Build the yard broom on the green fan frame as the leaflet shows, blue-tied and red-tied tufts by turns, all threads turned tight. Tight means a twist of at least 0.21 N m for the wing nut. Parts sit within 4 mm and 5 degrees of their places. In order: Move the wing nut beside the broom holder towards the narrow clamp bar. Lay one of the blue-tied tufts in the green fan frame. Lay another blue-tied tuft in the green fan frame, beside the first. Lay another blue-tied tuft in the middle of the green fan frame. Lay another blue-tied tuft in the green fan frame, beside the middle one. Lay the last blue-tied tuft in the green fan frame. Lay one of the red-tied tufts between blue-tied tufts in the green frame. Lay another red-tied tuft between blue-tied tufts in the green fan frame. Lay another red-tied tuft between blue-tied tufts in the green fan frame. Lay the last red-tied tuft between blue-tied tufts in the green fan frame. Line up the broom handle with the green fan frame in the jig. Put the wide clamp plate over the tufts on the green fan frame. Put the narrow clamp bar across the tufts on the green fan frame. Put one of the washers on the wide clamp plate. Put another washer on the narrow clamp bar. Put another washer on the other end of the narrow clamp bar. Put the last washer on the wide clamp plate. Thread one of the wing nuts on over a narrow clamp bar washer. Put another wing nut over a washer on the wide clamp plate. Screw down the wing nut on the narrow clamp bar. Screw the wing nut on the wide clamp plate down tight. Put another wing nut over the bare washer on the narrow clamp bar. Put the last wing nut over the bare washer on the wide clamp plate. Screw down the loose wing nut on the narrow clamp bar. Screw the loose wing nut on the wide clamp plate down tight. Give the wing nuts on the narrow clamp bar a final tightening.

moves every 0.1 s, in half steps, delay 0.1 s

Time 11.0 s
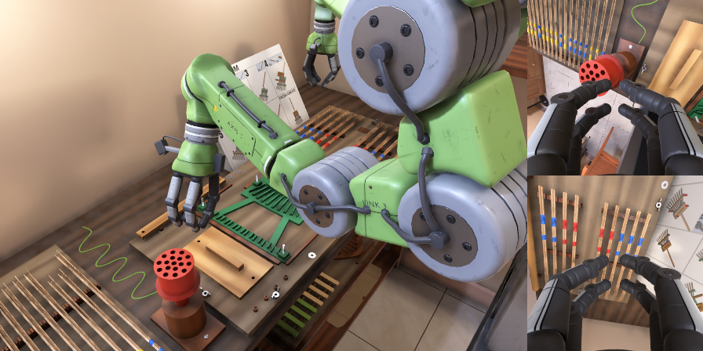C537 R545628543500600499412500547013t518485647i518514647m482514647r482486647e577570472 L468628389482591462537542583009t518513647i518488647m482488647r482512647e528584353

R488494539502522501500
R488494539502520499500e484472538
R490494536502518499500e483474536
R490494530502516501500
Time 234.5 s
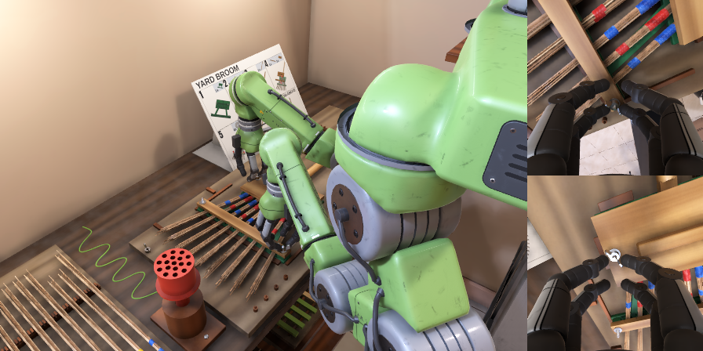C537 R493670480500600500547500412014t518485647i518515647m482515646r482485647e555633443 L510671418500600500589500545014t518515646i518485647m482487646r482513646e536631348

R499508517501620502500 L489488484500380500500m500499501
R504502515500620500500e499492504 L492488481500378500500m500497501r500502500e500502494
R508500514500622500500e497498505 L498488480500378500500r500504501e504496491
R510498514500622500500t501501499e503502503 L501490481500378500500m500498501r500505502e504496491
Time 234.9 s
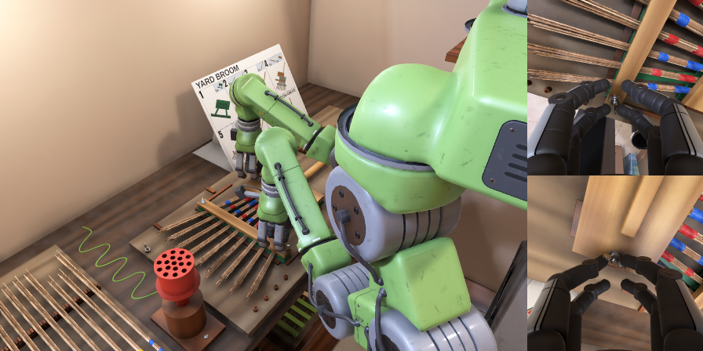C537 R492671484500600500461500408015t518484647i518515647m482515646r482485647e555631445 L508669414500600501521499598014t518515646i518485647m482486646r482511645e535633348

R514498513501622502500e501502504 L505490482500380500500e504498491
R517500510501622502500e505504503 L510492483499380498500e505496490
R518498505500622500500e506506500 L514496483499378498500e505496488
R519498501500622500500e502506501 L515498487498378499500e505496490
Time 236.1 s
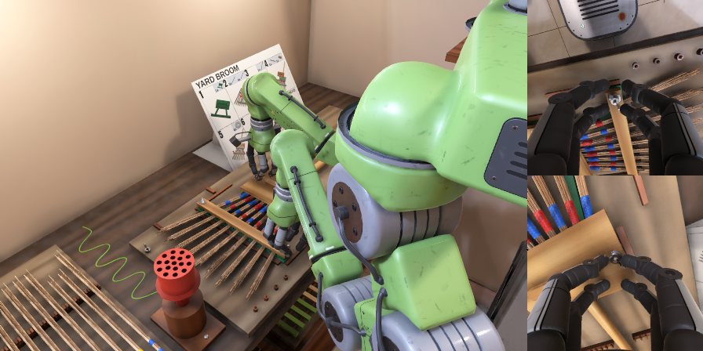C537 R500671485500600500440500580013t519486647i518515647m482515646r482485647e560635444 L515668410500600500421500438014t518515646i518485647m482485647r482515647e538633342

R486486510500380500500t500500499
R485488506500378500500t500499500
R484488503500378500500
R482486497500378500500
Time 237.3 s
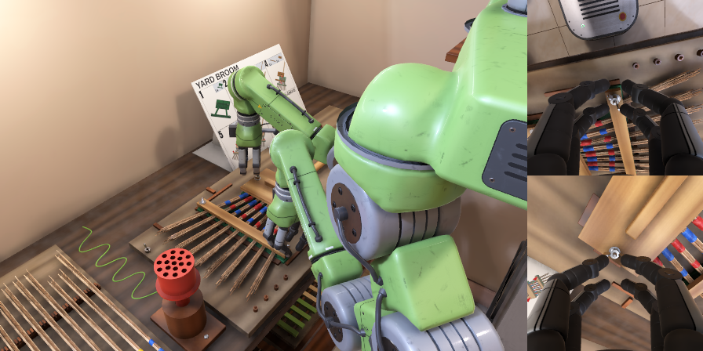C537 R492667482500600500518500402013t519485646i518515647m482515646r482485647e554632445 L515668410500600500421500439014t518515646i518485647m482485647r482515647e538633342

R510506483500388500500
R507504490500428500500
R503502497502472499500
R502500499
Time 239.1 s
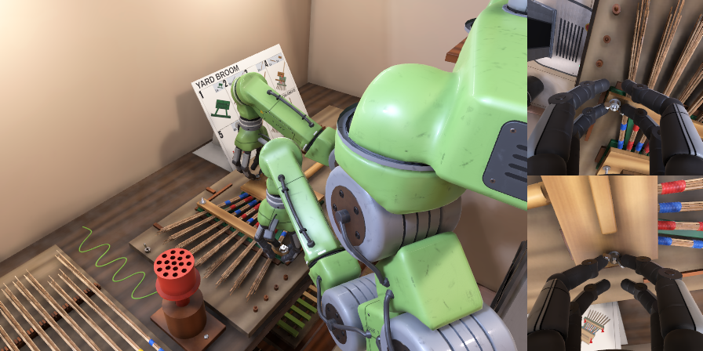C537 R494672486500600500412501453014t518484647i518515647m482515646r482485647e556634446 L510671410500600501413500549014t518515646i518485647m482483647r482516647e538632342

R521500500499622502500 L501502502500528500500
R518498497498604501500t500502500 L502500499m500503499
R506494498500522500500 Lm500503499
R489490499500432500500t501501500 L502500499501502502500m500503499
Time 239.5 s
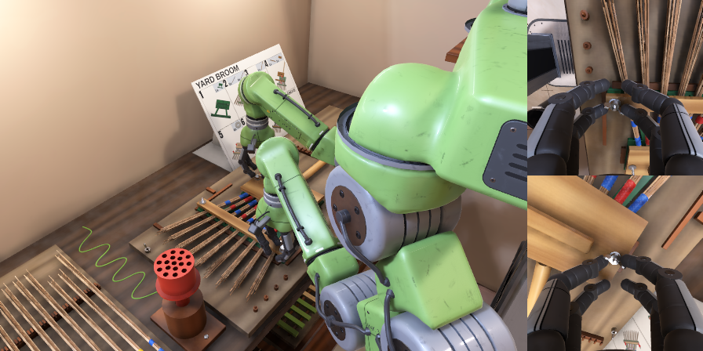C537 R498672487500600500404500527014t518485647i518515647m482515646r482485647e558633445 L509672410501600500422500563014t518515646i518485647m482484647r482516647e538631342

R483486499500388500500 Lm500503499r500497499
R484486494502378499500 Lm500504499
R485488490502378499500t500499500 Lr500496500
R488488487500378500500
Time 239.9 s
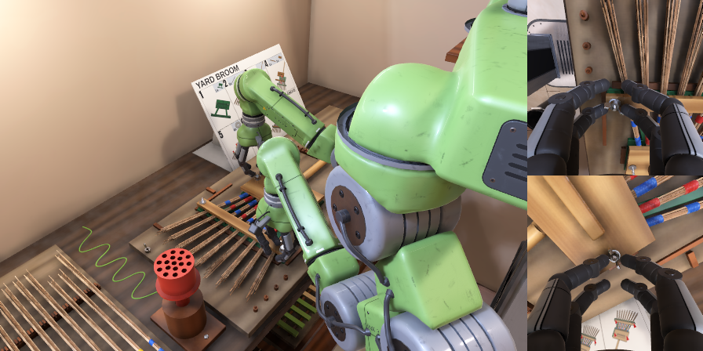C537 R494669486500600500413500450013t519486647i518515647m482515646r482485647e555633446 L509672410500600501423500563014t518515646i518485647m482484647r482516646e538631342

R491486484500378500500 Lm500505499
R493486483500378500500 Lr500496499
R499492482500380500500
R503496480500380500500
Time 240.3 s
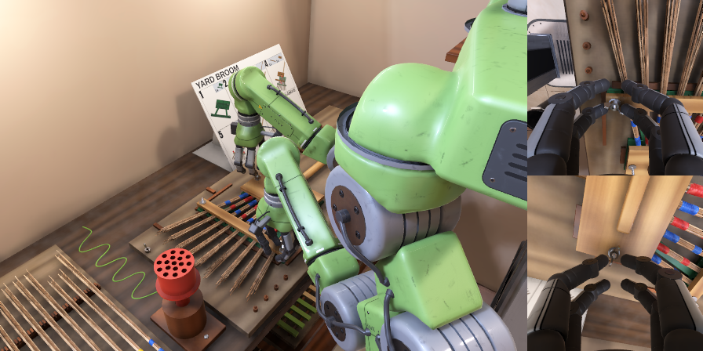C537 R492667483500600500485500401014t519485647i518515647m482515646r482485647e553632445 L509671410500600501422499563014t518515646i518485647m482484647r482516647e538631342

R507498481500378500500 Lm500506499
R510498483502378499500
R514498485502378499500 Lm500506498
R518500489500380500500 Lm500506498r500495498
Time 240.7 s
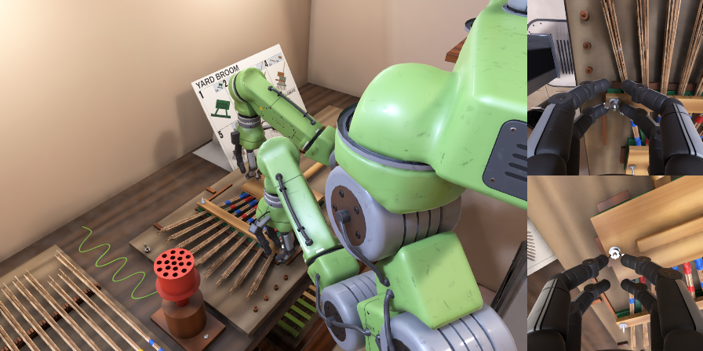C537 R493667479500600501568501426014t519485647i518515647m482515646r482485647e556632443 L509671410500600501422500563014t518515646i518485647m482484647r482516647e538631342

R519504492500380500500
R517508495500386500500 Lm500506498
R512506499500428500500
R506500498500472500500
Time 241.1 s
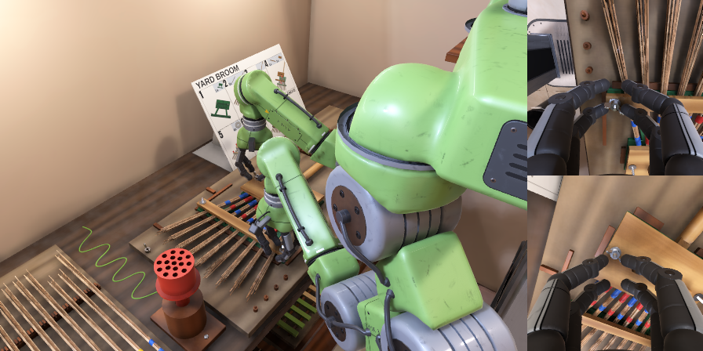C537 R496668478499600500600501493014t519485647i518515647m482515646r482485647e558633441 L509671410500600501422500563014t518515646i518485647m482484647r482516647e538631342

Re509460495 Lr500494498
Lm500507497
R502500499
hold
Lr500494498
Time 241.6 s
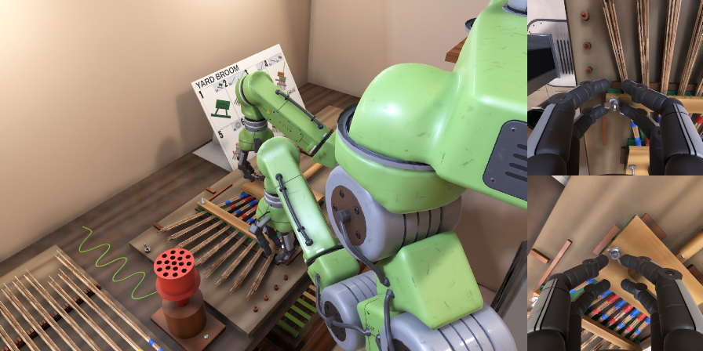C537 R497668478499600500600501506014t519485647i518515647m482515646r482485647e559634441 L509672410500600501422500563014t518515646i518485647m482484647r482516647e538631342

R500500500500510500500 L504500499500498500500t500503500i500497500m500504498r500497498
R494512500499550498500 L508498498500474500500
R488522501500594500500 L509496495500452500500i500497500m500503498r500497498
R485518506500616500500 L509490495500450500500r500498499
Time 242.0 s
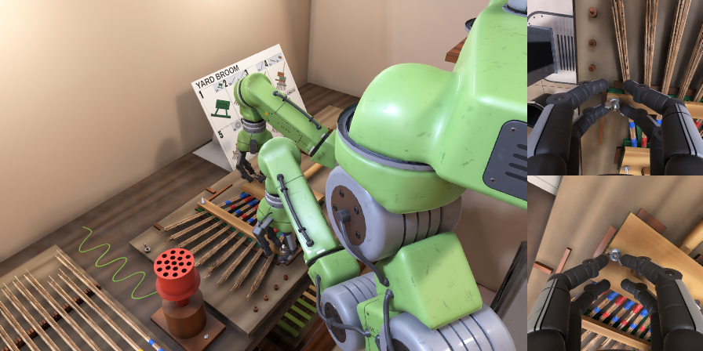C537 R495671478500600500596500471014t519485647i518515647m482515646r482485647e558633441 L510671410500600501412500548019t518518646i518483647m482485646r482515646e538632341

R486508508501622502500 L508482498500460500500m500501499
R491502511501622502500 L500472500500478500500m500499500r500502501
R494500514500620500500 L487464500499490498500m500496501r500503501
R496500516500620500500t500501499 L455470503499488498500m500496502r500503501
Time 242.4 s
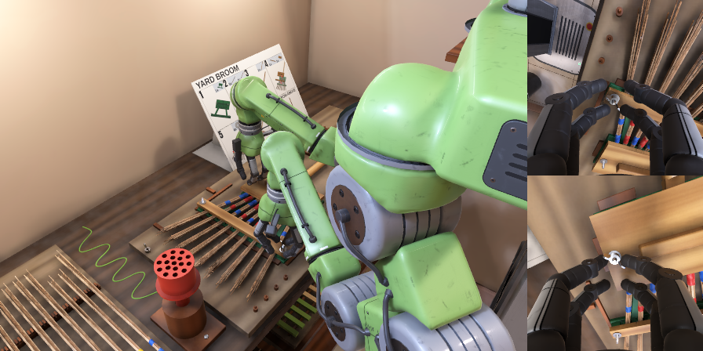C537 R492672481500600500537500407015t518484647i518515647m482515646r482485647e556629443 L509666410500600501404500529020t518518646i518482647m482486645r482516646e538630342

R499500517500616500500t500502499 L423482508500478500500
R502500514500592500500 L400492513498468501500m500498501
R502498508501562502500 L387496512499462502500
R503498503501532502500t500502500 L381498512501456502500
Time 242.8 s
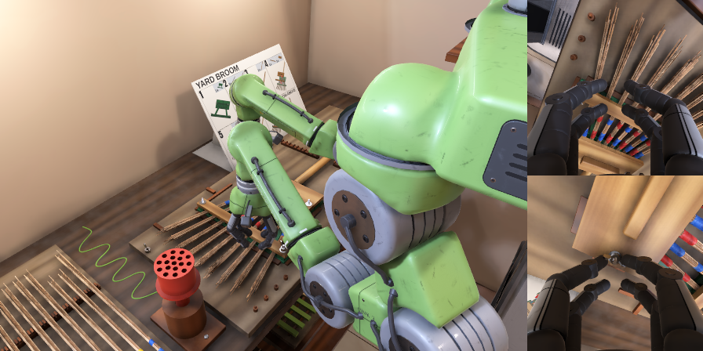C537 R492672484500600500471500404016t518484647i518516647m482515646r482485647e556625444 L490664412501600500400501508020t518518646i518482647m482482647r482517646e530627353

Rt501503500 L381498512501454502500
L381498512501452502500e429488550
Rt501503499e498500501 L381498512501452504500e427474544
L381498514501452504500e424474541
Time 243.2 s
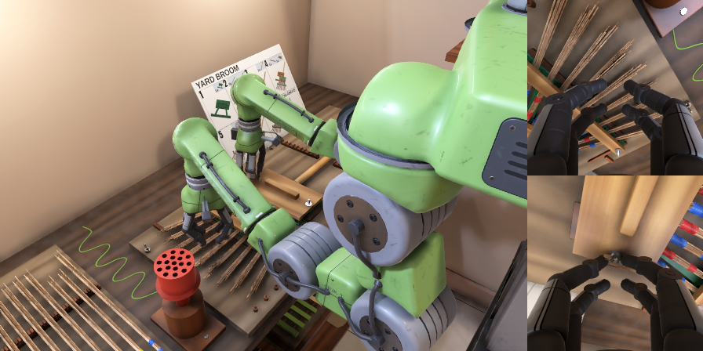C537 R492672484500600500467500406015t518485647i518516647m482515646r482485647e557625444 L464664416502600499404501474020t518518646i518482647m482482647r482517646e515624364

Ri500498499 L381498514501454504500
Ri500497499 L381498512501456504500
Rt501503499 L387502512503462503500
L411522509503474503500
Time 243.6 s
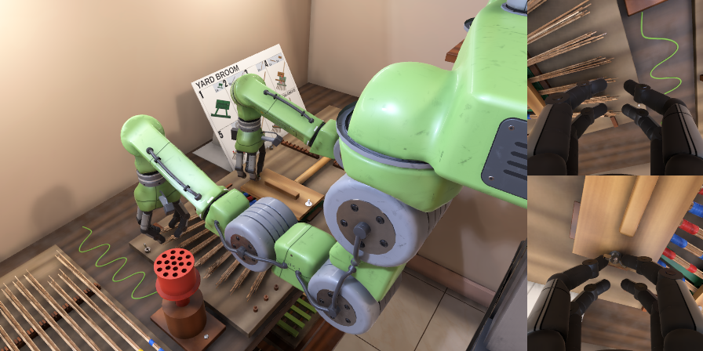C537 R492672484500600500467500406015t518485647i518516647m482515646r482485647e557625444 L439664419502600499416501445020t518518646i518482647m482482647r482517646e497619373

L442542507501484504500
L474546503
Ri500497499 L494538500
Ri500496499 L502522499503500503500
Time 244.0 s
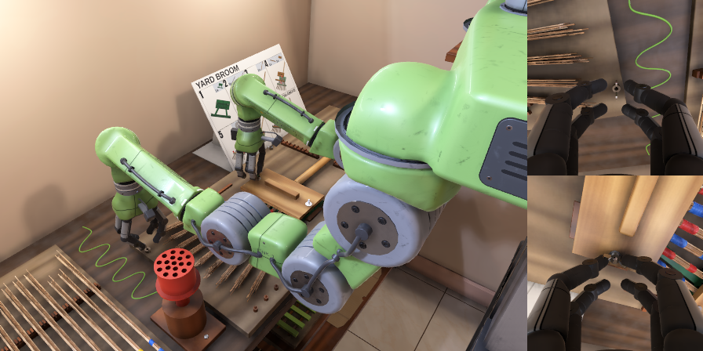C537 R492672484500600500467500406015t518485647i518516647m482515646r482485647e557625444 L431672421501600499421501439020t518518646i518482647m482482647r482517646e492621375

hold
Rt501503498
hold
L504500499t500498500i500503500m500503500r500498500
Rt501504499 L503504495500496500500t500499500i500503499m500503499
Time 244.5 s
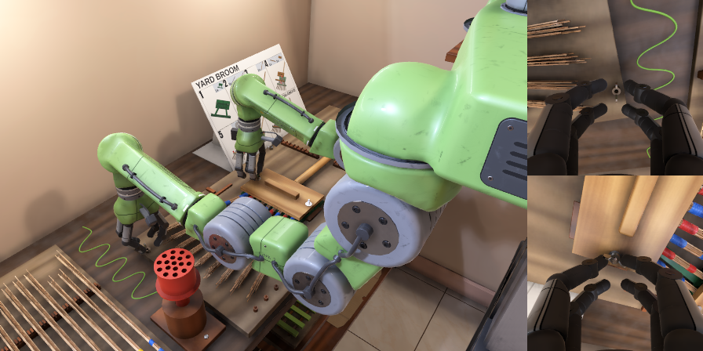C537 R492672484500600500467500406015t519484646i518515647m482515646r482485647e557625444 L431674421500600500421500439020t518518646i518482647m482482647r482517646e492623374

Ri500496499 L502510493500490500500t500494498i500510497m500509497r500491497
L503516495t501500500i500501500m500501500r500501500
L503516497500496500500t500496499i500507498m500506498r500494498
L503514497t500501502i500497502m500498502r500502502
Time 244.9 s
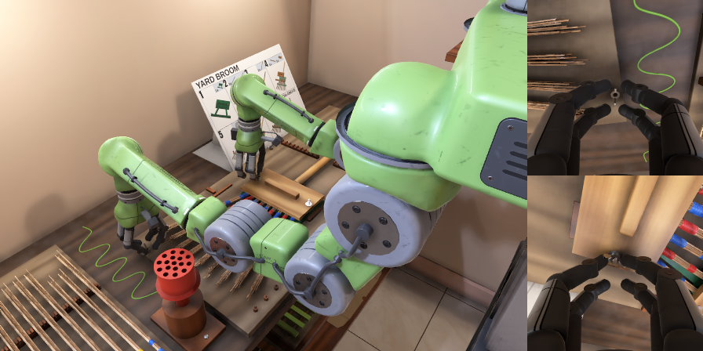C537 R492672484500600500467500406015t519484647i518515647m482515646r482485647e557625444 L431677420500600500423500436011t518515645i518488645m482487645r482513645e493625374

L502510499t500498499i500503499m500503499r500497499
Rt500505499 L502504499t500494498i500509497m500509497r500491497
Lt500500501i500497501m500498501r500502501
Lt500502502i500495502
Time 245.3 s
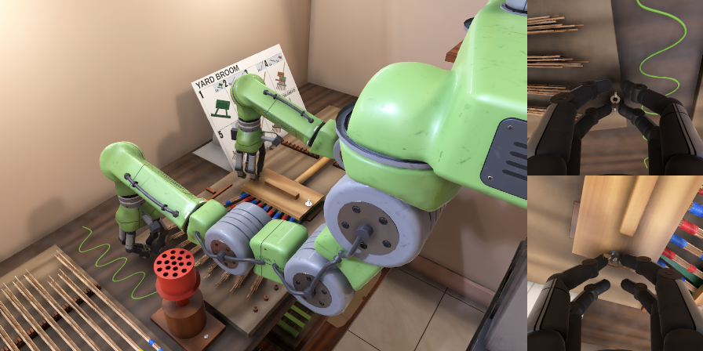C537 R492672484500600500467500406015t519485647i518515647m482515646r482485647e557625444 L431679420500600500424501435006t518512645i518490645m482490645r482510645e493625374

Lt500504502m500493503r500507503
R502500499500508500500 Lr500503501
R503500503500538500500t501504498 Lm500499500
R507498508500572500500
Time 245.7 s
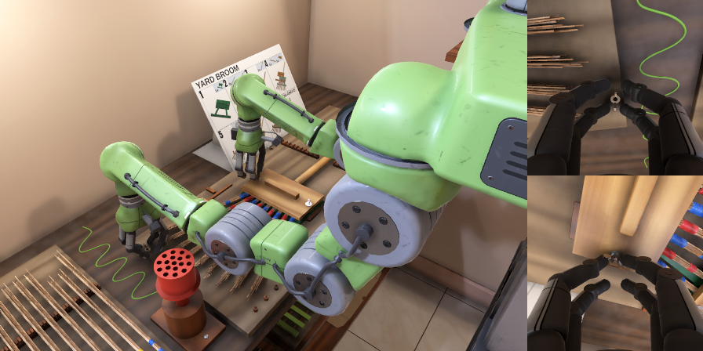C537 R492672484500600500462500408014t518485647i518515647m482515646r482485647e557625444 L431679420500600500424501435012t518514647i518486647m482485647r482515647e493625374

R509498510500590500500
R511500509500590500500i500495498
R510500505500572500500
R509498504500548500500t501505498
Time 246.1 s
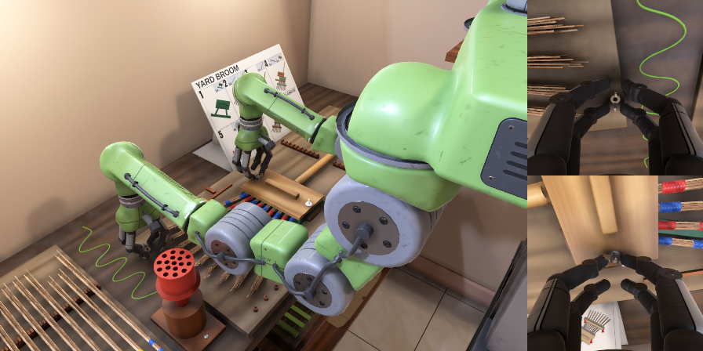C537 R494672486500600500416500446015t518484647i518516647m482515646r482485647e558622444 L431679420500600500424501435013t518514647i518486647m482486647r482515647e493625374

R504498501500524500500
R502498499500510500500
Ri500494498
hold
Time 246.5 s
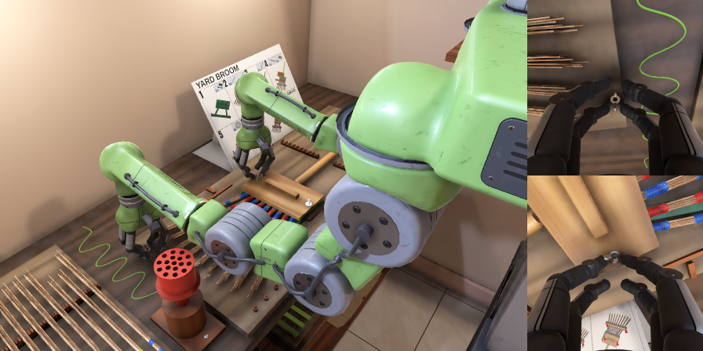C537 R495672487500600500408500460015t518484647i518516647m482515646r482485647e558621444 L431679420500600500424500435013t518514647i518486647m482486647r482515647e493625374

Rt502503498i500497498m500503500r500497500 Lt500497500i500503500m500503500r500497500
Rt502502498 Lt500494500i500505500m500505500r500495500
Ri500498498 Li500506500r500495500
R502498499t502502499i500498499 Lt500494500i500506500m500505500r500495500
Lt500495500i500506500m500505500r500494500
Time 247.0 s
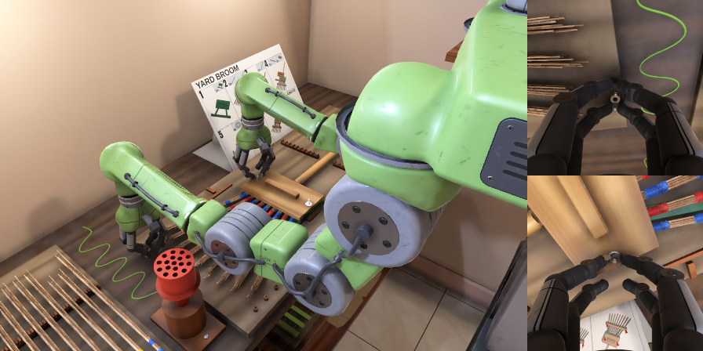C537 R495672487500600500409500460016t518484646i518516646m482518647r482483647e558621444 L431679420500600500424501435001t518508647i518491647m482490647r482510647e493625374

Rt502501499i500499500 Lt500496500i500505500m500505500
R502498499501498502500 L502496499t500498498i500504498m500503498r500496498
R497496497500474500500i500499500 L502480499t500497498i500505497m500505497r500495497
R494494495500452500500t501501500 L502458499
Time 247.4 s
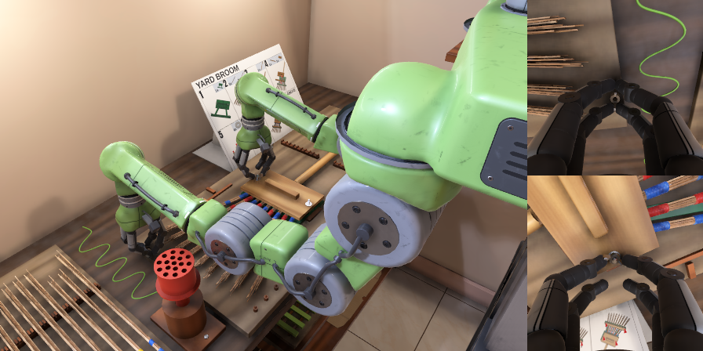C537 R494672486500600500412500452017t519483645i518516646m482518647r482482647e558622444 L431677420500600500424501435000t518506647i518493647m482492647r482508647e493625374

R496488495500450500500i500501500 L506434507501498502500
R499480496500460500500t500500501 L515424516500492500500
R503468503500478500500t499499501 L530444537500466500500m500504498
R506462515500498500500t499498501 L542474557500438500500
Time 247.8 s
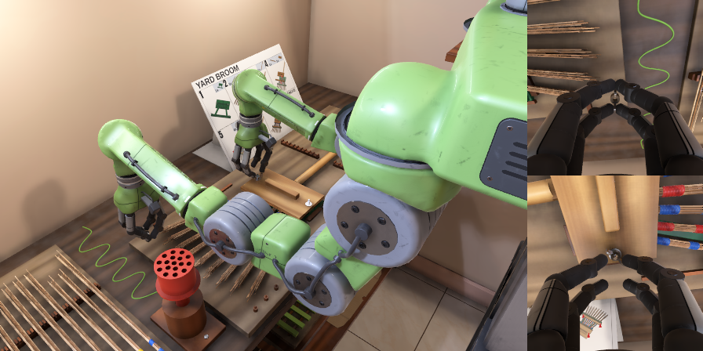C537 R493668486500600500430500429017t520483646i518517646m482518647r482482647e557620445 L434664424500600501431500427000t518506647i518493647m482492646r482508646e493620376

R515472546500528500500i500501500 L546494564499422498500
R521484573500556500500e493480542 L541498563499420498500e502500522
R525494586500574500500 L540500559500420500500
R526496588500580500500 L542498557500420500500
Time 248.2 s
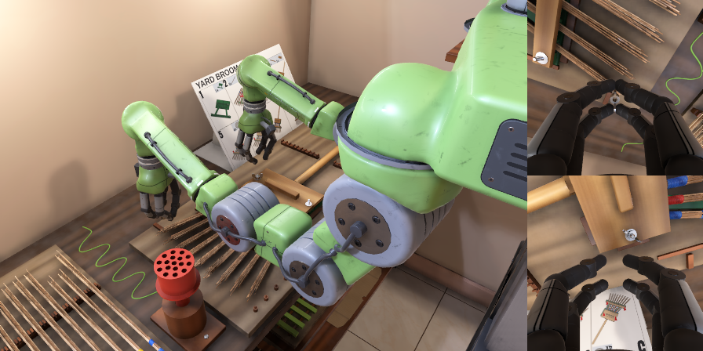C537 R497664500500600500410500457019t519482647i518518646m482518647r482482647e557616452 L443664437500600500482500402000t518506646i518493647m482492646r482508646e496620383

R527496586500582500500 L542496557500422500500
R527496584502584501500 L541496555502424499500
R527498586502584501500 L538498551502430499500
R528502588502582501500 L534500546502438499500
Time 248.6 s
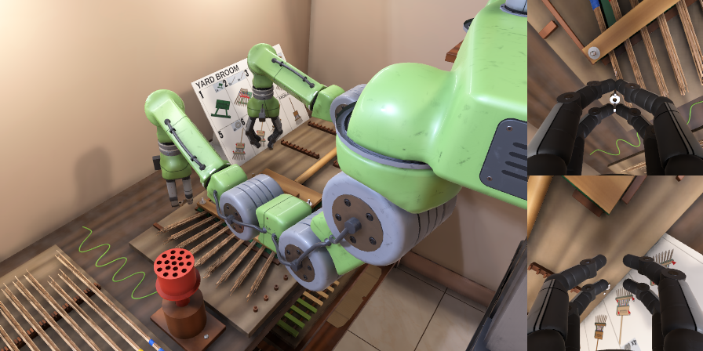C537 R503664518500600499401500517019t519482647i518518646m482518647r482482647e557608463 L452664449500600500537500407000t518506646i518493647m482492646r482508646e498621391

R522520577502562501500 L528498538500454500500
R517538560502540501500 L522498527500470500500i500504498
R511546532502520501500 L512498511502484499500
R505540509 Lt500498498
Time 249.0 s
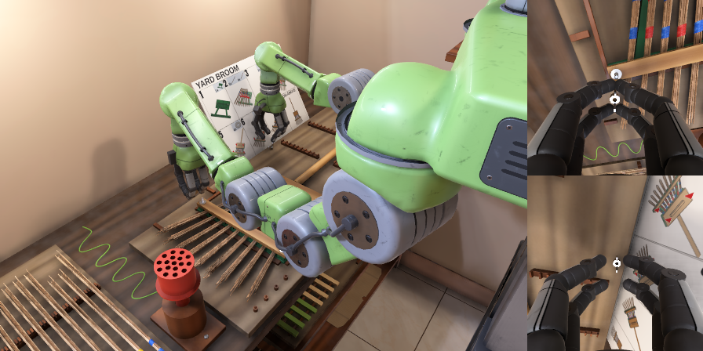C537 R507671532500600499413500549019t519482647i518518646m482518647r482482647e556605472 L456664456500600500559500419000t518506646i518493646m482492646r482508646e500621394

R501524496
hold
Lt500498499
R501498496500500500500 L501498498
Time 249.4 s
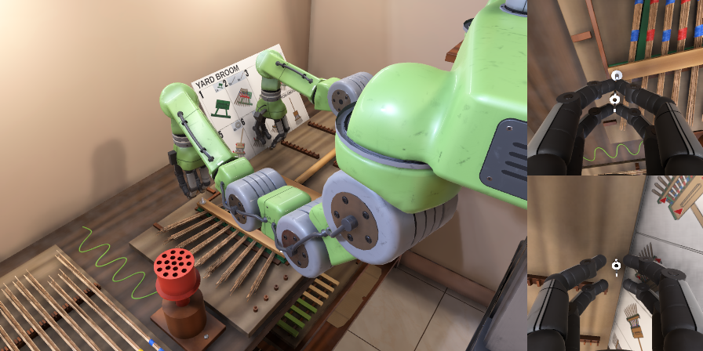C537 R507674532500600500413500549019t519482647i518518646m482518647r482482647e557607471 L456664455500600500559500419000t518507646i518494646m482492646r482508646e500621394

hold
hold
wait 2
R501496496 L501496496
L500496494
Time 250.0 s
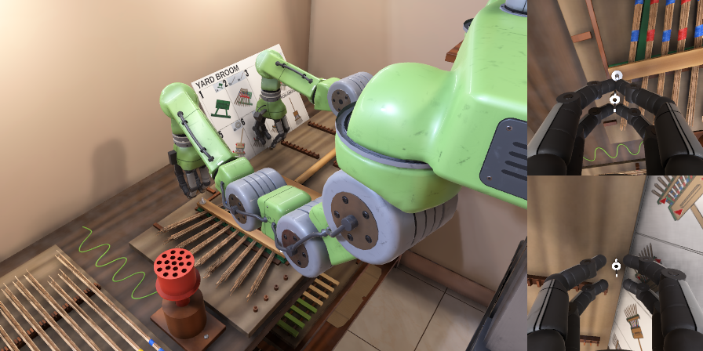C537 R507674532500600500413500549019t519482647i518518646m482518647r482482647e556607471 L456664455500600500559500419000t518507646i518494646m482492646r482508646e500621394

hold
R501498496
hold
hold
R500502494t500505500i500496500m500495500r500505500 L511500503
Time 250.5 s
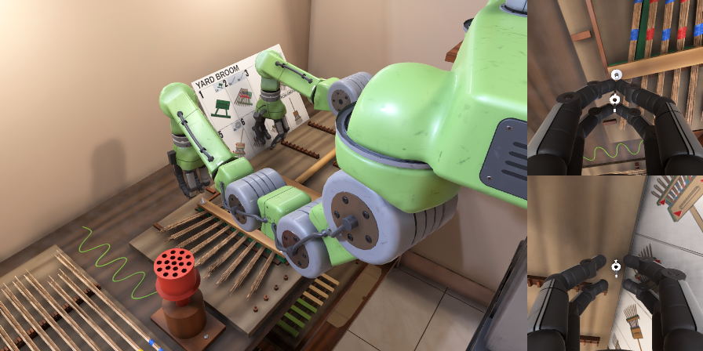C537 R507674531500600500413500549019t519482647i518518646m482518647r482482647e556607471 L456664455500600500559500419000t518507646i518494646m482492646r482508646e500621394

R498508492 L519504507501500498500
R498514494m500495500 L524512510
R499518496t500502499m500497499r500503499 L521516508503500497500
R501514498t500506498i500493498m500492497r500508497 L516514506
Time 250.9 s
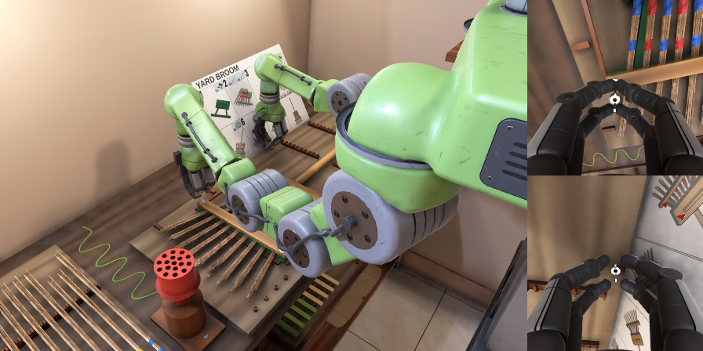C537 R506677531500600500413500549011t519487647i518514646m482513647r482487647e556608471 L460666457502600501559500419000t518507646i518494646m482492646r482508646e501622395

R501508498t500501500i500499500m500499500r500502500 L509508502
Rt500503499i500495498m500495498r500505498 L504504499
Rt500497501i500502501m500503501r500496501 L501502498
Rm500503501r500497501 L501504496
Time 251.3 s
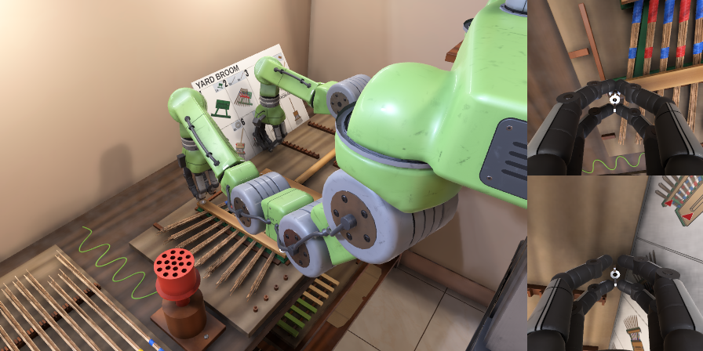C537 R506679531500600500413500549004t519490646i518510645m482509645r482491645e556609471 L461668458502600502559500419000t518507646i518494646m482492646r482508646e502624394

L501508496
Ri500501501 L501510496
L501508498
L501506498
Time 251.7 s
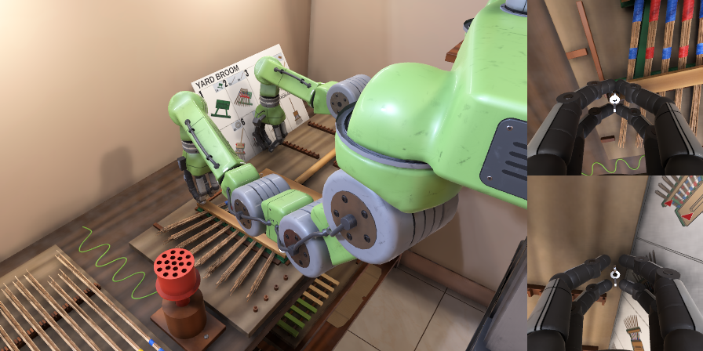C537 R506679531500600500413500549009t519488646i518513647m482512646r482488646e556609471 L461670458502600502559500419000t518507646i518494646m482492646r482508646e502625394

L501504496500504500500
L501502496500524500500
L502502493500548500500
L502500493500578500500
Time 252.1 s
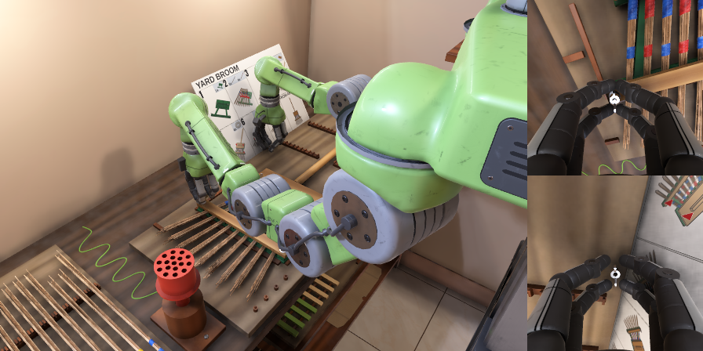C537 R506678531500600500413500549009t519488646i518513647m482512646r482488646e556609471 L461671458503600501544500410000t518507646i518494646m482493646r482508646e502625394

L500502494500604500500
L498500494500616500500
L500500494500616500500
L500500494500616500500
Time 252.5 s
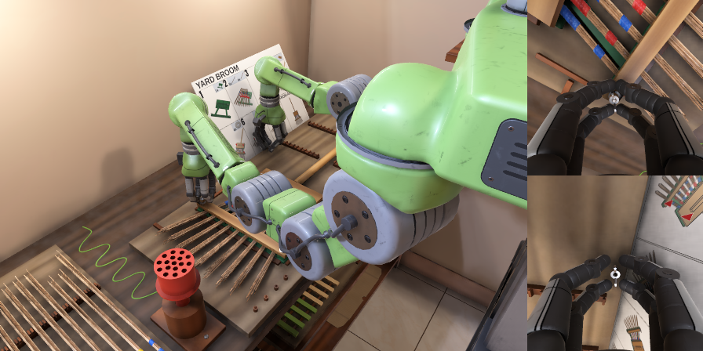C537 R506679531500600500413500549009t519488646i518513647m482512646r482488646e556609471 L461671457503600499466500406000t518507646i518494646m482493645r482508646e502622394

L498500494498616501500
L498500494498616501500
L499500496500616500500
L499500496500616500500
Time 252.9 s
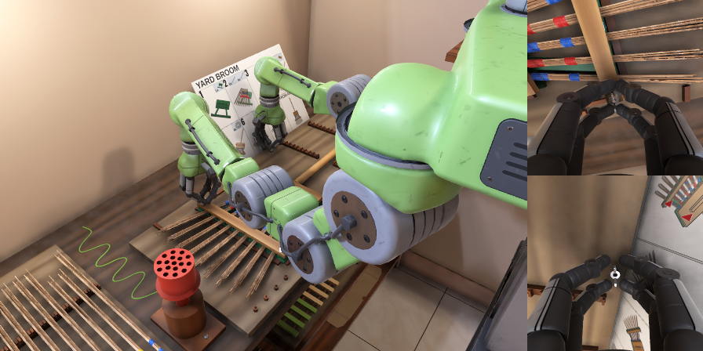C537 R506679531500600500413500549009t519488646i518513647m482512646r482488646e556609471 L460671456500600497407499464000t518507646i518494646m482493645r482508646e503619394

L499500496500616500500
L499500498500616500500
L498500499498618501500
L499500498498618501500
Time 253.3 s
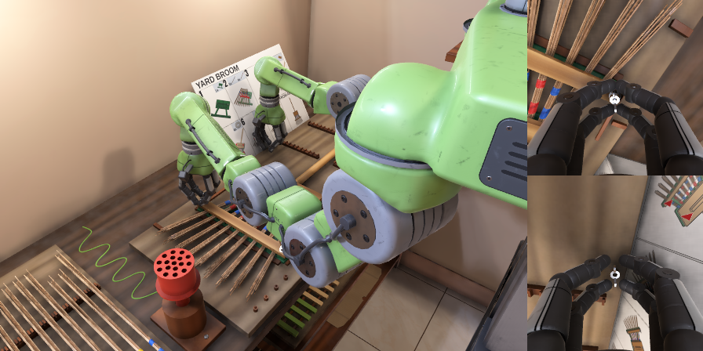C537 R506679531500600500413500549009t519488646i518513647m482512646r482488646e556609471 L459671456498600498412499547000t518507646i518494646m482493645r482509646e503616393

Re497500503 L500500500500616500500e499480498
L500500500500616500500
L500500500500616500500t500497499
L502502501500616500500
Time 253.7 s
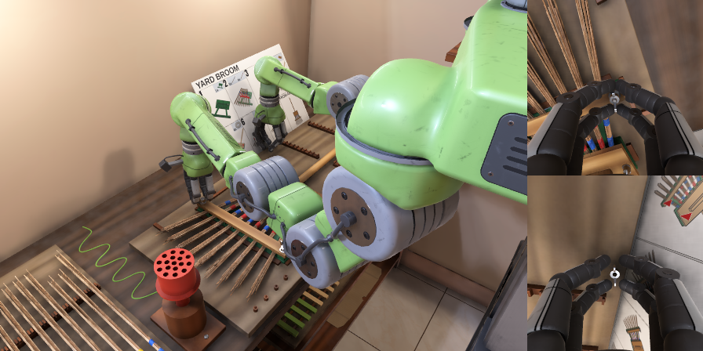C537 R506679531500600500413500549009t519488646i518513647m482512646r482488646e556609471 L459671457497600500478500597000t518507646i518494646m482493645r482509647e504613393

L502502501500616500500
L504500499500616500500
L504500499500616500500e498496499
L504500499500616500500
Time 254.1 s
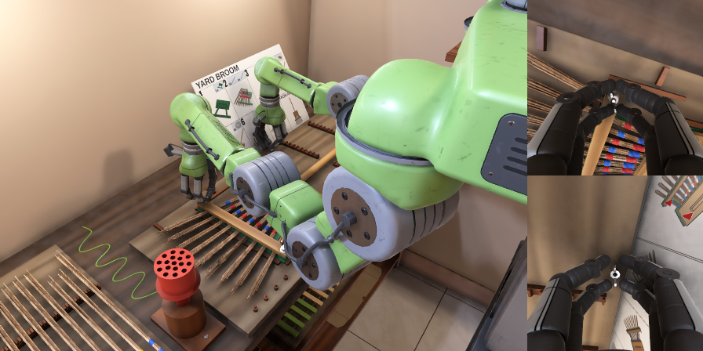C537 R506679531500600500413500549009t519488646i518513647m482512646r482488646e556609471 L459671458498600502559500581000t518507646i518494646m482493645r482509646e504611392

L504500499500608500500e494502502
L501500498500568500500
L499500496500526500500t500498499
hold
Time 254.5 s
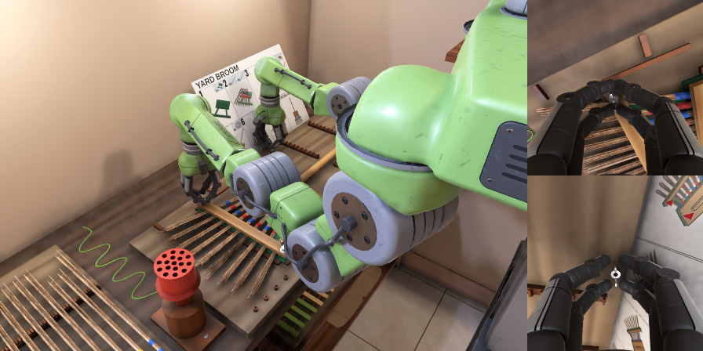C537 R506678531500600500413500549009t519488646i518513647m482512646r482488646e556610471 L460671458499600503591500541000t518507646i518494646m482493645r482509646e504611392

hold
hold
Rt500502500i500497500m500498500r500502500 Li500503498m500503499r500495498
Rt500505500i500495500m500496500r500505500 Lt500501500i500500499m500501500r500498499
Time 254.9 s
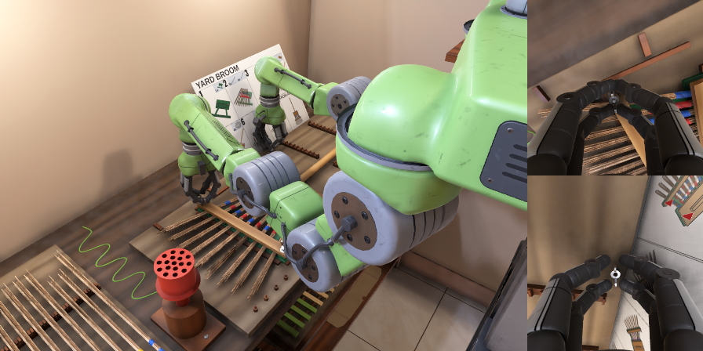C537 R506679531500600500413500549008t519488646i518512647m482512646r482488646e556610471 L460671458499600503591500541000t518507646i518494646m482493645r482509646e504611392

Ri500495500 Lt500505500i500494500m500496500r500503499
Rt500505500i500495500m500496500r500505500 Lt500508501i500491501m500492501r500506500
Rt500505500i500495500m500496500r500505500 Lm500492501r500506500
Rt500502500i500498500m500499500r500501500
